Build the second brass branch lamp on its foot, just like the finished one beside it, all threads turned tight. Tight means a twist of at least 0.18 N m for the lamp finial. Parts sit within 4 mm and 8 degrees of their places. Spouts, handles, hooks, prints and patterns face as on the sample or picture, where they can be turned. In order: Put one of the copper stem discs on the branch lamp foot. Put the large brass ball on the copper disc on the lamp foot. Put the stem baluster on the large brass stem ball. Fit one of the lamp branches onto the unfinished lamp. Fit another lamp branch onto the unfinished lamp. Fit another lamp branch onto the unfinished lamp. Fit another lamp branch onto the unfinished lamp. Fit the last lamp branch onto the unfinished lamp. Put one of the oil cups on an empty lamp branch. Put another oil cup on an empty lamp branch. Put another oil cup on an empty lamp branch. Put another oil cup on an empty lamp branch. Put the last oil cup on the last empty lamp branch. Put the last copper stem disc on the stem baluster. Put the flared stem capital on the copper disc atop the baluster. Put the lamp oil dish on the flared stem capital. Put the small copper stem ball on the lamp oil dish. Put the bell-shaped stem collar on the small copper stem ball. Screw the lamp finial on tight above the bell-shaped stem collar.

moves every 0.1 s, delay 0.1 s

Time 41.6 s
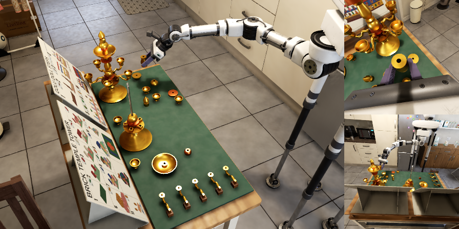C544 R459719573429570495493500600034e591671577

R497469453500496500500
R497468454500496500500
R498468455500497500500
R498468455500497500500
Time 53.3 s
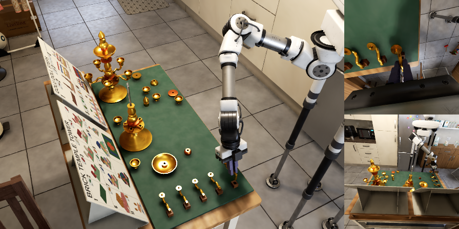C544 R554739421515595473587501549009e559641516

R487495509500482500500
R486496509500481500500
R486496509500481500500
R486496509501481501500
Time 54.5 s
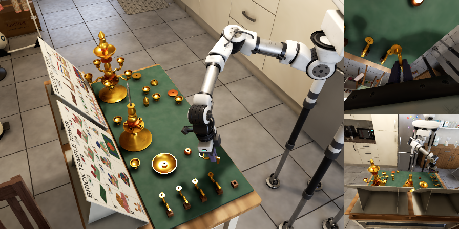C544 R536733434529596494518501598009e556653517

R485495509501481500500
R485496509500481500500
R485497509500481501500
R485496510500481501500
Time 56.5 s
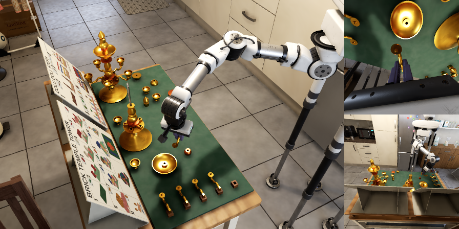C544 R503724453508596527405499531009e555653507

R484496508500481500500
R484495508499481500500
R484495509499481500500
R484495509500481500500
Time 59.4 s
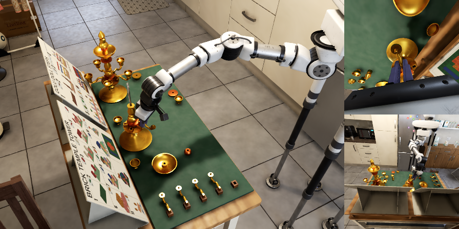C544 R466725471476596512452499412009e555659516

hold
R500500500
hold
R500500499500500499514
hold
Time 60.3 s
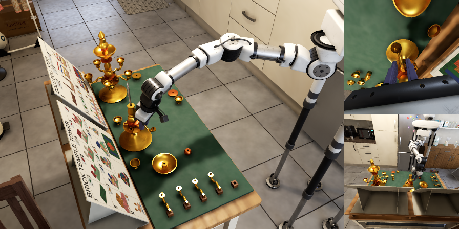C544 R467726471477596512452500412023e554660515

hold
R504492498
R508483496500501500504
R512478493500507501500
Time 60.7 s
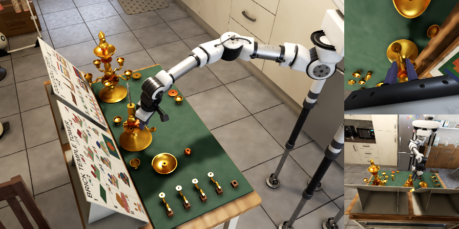C544 R468723470477597512451500413023e555658516

R515480491501513501500
R515486491501517500500
R513491491500518500500
R513495491500519500500
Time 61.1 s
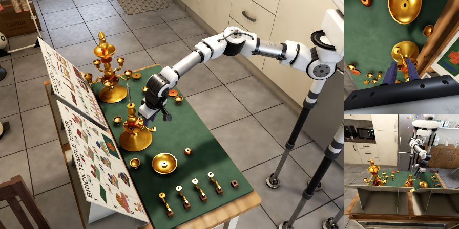C544 R474716466479596518433499426027e556653514

R513496491500519500500
R513497491500519500500
R513499491500519500500
R513500491500519500500
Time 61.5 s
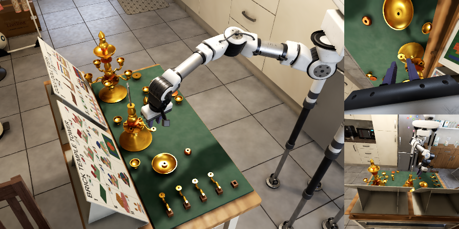C544 R479715463484596522417499445027e555652512

R513501492500519500500
R513503492500519500500
R513504491500519500500
R512505491500519500500
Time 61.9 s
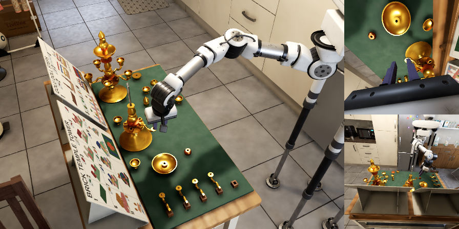C544 R485716460491596526405499470027e555652508

R513506491500519500500
R513506491500519500500
R513506491500519499500
R513506491501519499500
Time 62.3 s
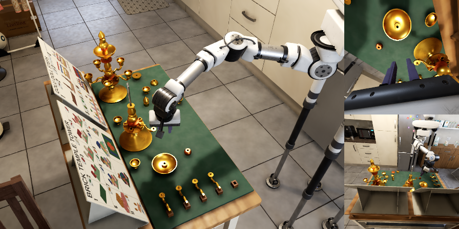C544 R490718456498596527400499498027e555653505

R513506490501518500500
R513506490500518500500
R513506491500519500500
R513506490500519500500
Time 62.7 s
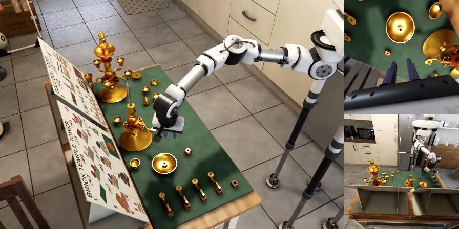C544 R497721451507596527404499529027e554655501

R513506490500519500500
R513505490500519500500
R513505490500519500500
R513506490500519500500
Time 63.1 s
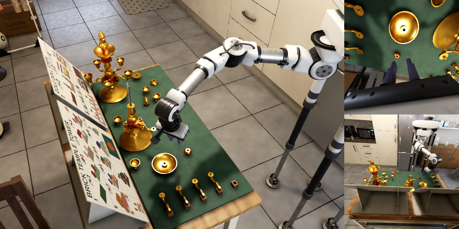C544 R502724447514596524416499555027e554657500

R513507490500519499500
R512506490500519499500
R512506490500519500500
R513506490500519500500
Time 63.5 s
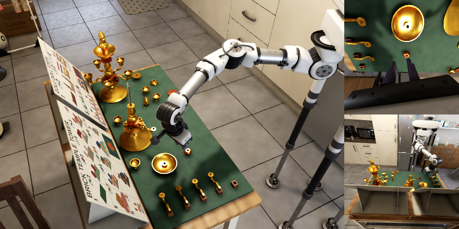C544 R507726443520596519433499574027e554658500

R512506490500519500500
R512506489500519500500
R512506490500519500500
R513505490500519499500
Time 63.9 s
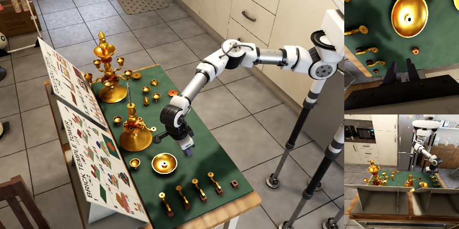C544 R513729438525596512459499591027e554659502

R512505489500519499500
R512506489500519500500
R512506489500519500500
R512505490499519500500
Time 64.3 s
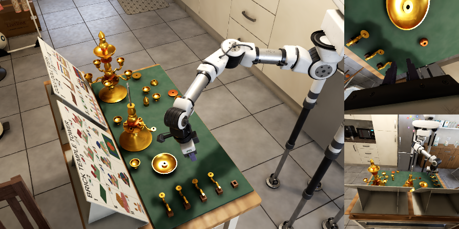C544 R518731434528596506483499599027e554660503

R512505489499519499500
R511506489500519499500
R512506489500519500500
R512505489500519500500
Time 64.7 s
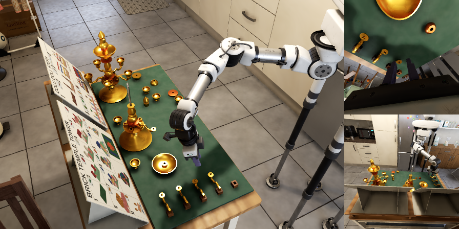C544 R523734430529596497511500599027e554660506

R511504490500519500500
R511505490500519500500
R511506489499519500500
R511505489499519499500
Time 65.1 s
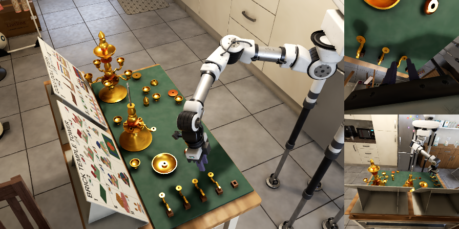C544 R528736425526596489539500592027e554659509

R511504489500519499500
R511504489500518500500
R511504489499518500500
R511504490499519500500
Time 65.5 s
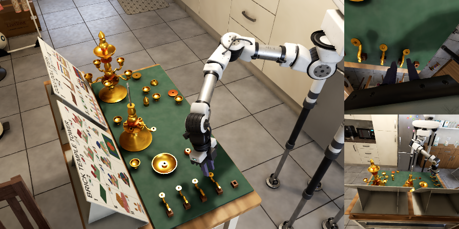C544 R532738420523596481562501578027e554658511

R511505490500519500500e501496503
R511504489500519500500
R511504489499519499500
R509503491499517500500
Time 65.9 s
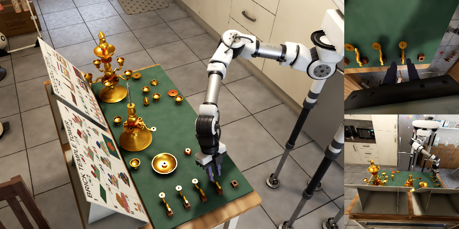C544 R538740415516595474584501555027e555654512

R508503493500513500500
R505501496500507500500
hold
hold
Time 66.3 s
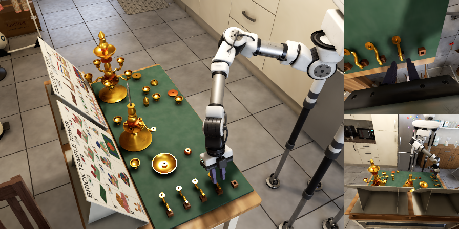C544 R540740413512595472590501544027e555652512

hold
R499506499
R499513499500501500500
R500518500
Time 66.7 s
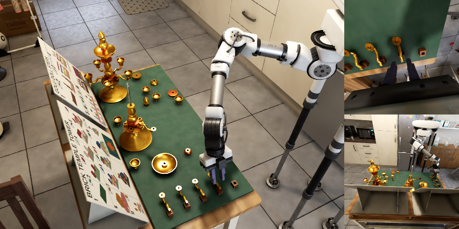C544 R540742413512595472590501544027e555653512

R500519500500501500500
R500516500
R500512500500500500473
R500506500
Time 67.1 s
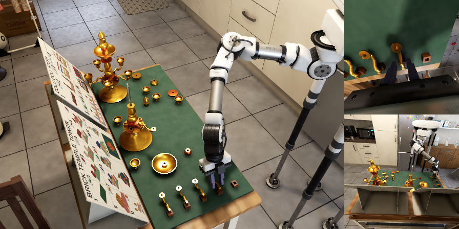C544 R540749413512595472591501543027e554656510

hold
R500501500
hold
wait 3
R500492500
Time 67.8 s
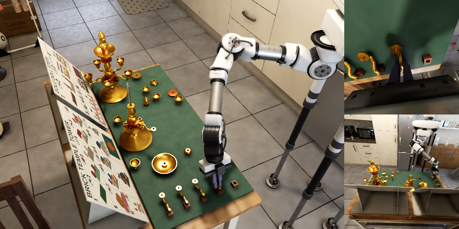C544 R540750413512595471590501543009e554657510

R499482500
R498472502500501500500
R494467506500503500500
R483471518500509500500
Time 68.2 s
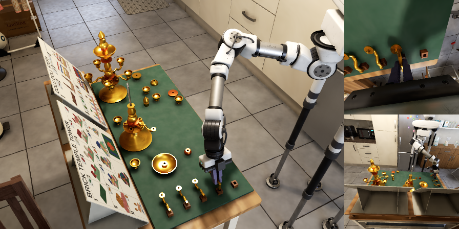C544 R539740414512595471591501541009e556651512

R471478529501514500500
R465483535501517500500
R464484536501518500500
R465484536501518500500
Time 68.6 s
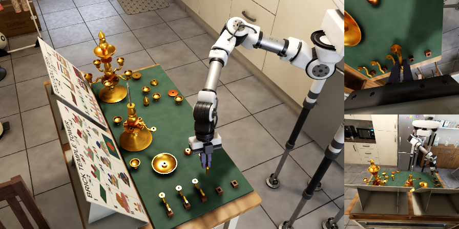C544 R527733426506595470598501522009e558646520

R465484537501518500500
R465484537501518500500
R466484536501518500500
R465484536501517500500
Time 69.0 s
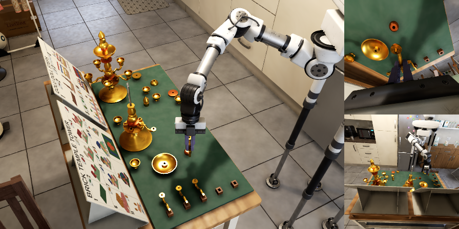C544 R510725443497596471600501492009e563640530

R465484537501517500500
R465484537501518500500
R466484536501518500500
R465486536501518500500
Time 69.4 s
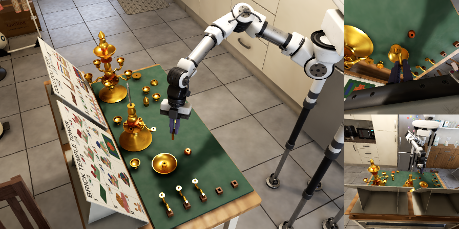C544 R497719457491596474595500469009e565638533

R464488538501518500500
R464492538501518500500
R465495538501518500500
R465499537501517500500
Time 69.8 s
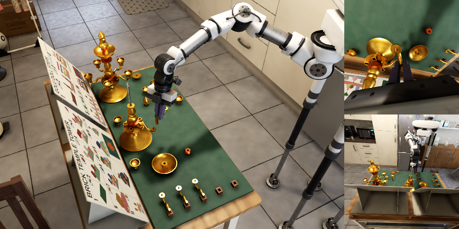C544 R481714473485596478584500445009e565638534

R467503535501516500500
R472508525501513500500
R478512515500509501500
R484515505
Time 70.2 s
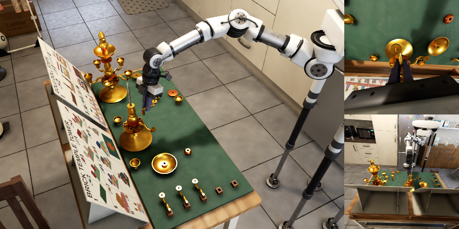C544 R467717486481596482569501428009e561645531

R490514499500502500500
R495508498
hold
R500499500
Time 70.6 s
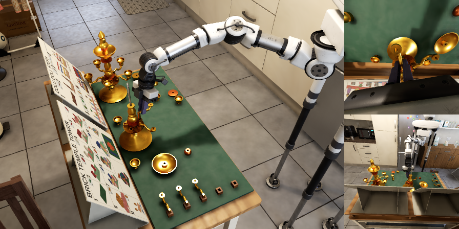C544 R464721486480596483568500427009e559649528

hold
R500500500
R500503499
R500506499
R500508500
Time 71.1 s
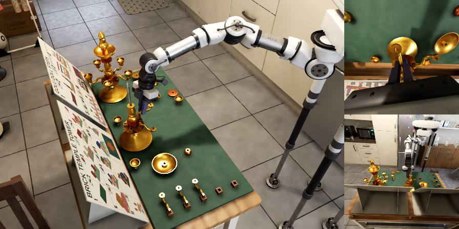C544 R464722486480596483568501427009e559650528

R500509500
R500510500
R500509500
R500506500
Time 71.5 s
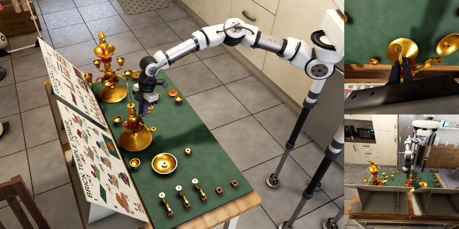C544 R464726486480596482568501427009e559652528

hold
hold
R501500500500500500514
hold
R500500500
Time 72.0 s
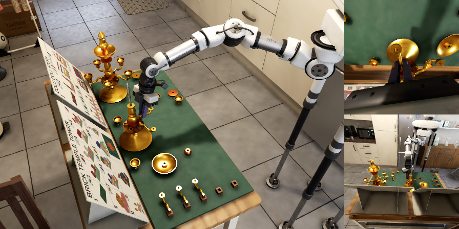C544 R465727486480596482568501427009e559651528

hold
hold
hold
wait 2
R503491503
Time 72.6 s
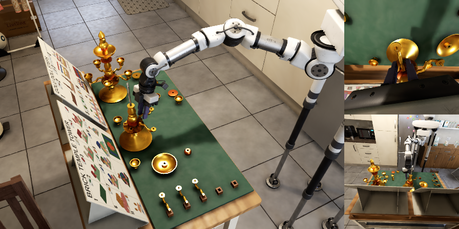C544 R464727486480596482568501427023e559652528

R508481504500499500500
R517471501500496500500
R527468494500492500500
R535472485500489500500
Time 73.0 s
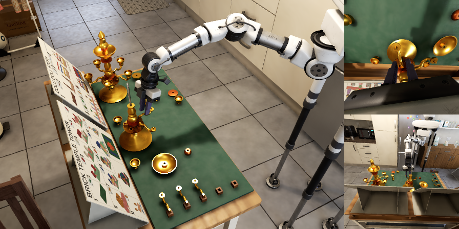C544 R470718486481596482571501429023e564642534

R541481475500486500500
R542492468499484500500e513484512
R541502464499484500500e508491508
R539510463499485500500
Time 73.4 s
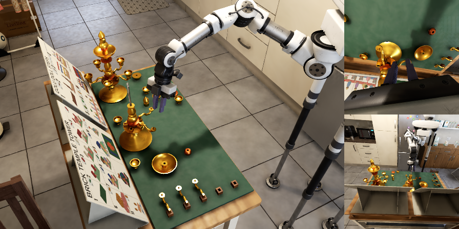C544 R487711475484596478584501446023e569634539

R537516461499485500500
R535520461499485500500
R533521461500485500500
R533522462500485500500
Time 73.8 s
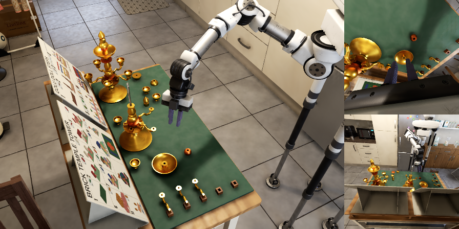C544 R502718459489596474594501465023e568634536

R533522462499485500500
R532520464499486499500
R529518467499487499500
R522515475499490500500
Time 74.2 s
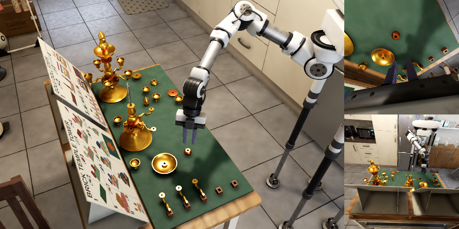C544 R515726445494596472599501484023e565637532

R514510484500494500500
R508505492500497500500
hold
R500500500
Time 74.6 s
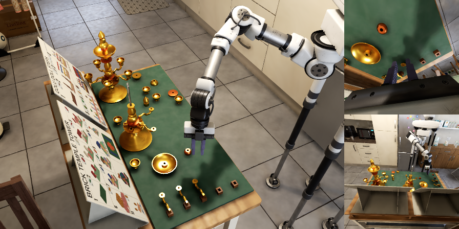C544 R522731437497596471600501494023e563639528

hold
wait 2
B504500500
B515499500
B531499500
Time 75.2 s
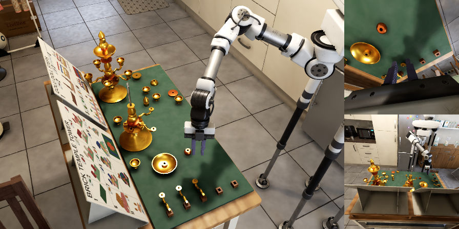C544 R521731437497596471600501494023e562639528

B545498500
B554498500
B555498500
B550498500
